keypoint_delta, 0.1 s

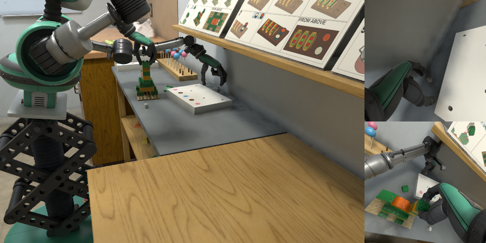R -162 285 1297, 1 100 2, 99 -2 16, 25, tips 15 25 124, 23 64 126, 7 65 125, -10 43 56, -22 41 51. L 139 403 1362, 6 100 -4, -94 7 32, 69, tips 15 -5 124, 24 -89 125, 6 -89 125, -10 -40 66, -21 -39 60. Base. Camera 1267, -1 40 91, 100 1 0

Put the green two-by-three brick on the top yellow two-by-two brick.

R500511501513500501484501497t504539484i497479492m498482492r500500500l500500500 L501501501504499497495499500t500500500i500500500m500500500l500500500 B500500500
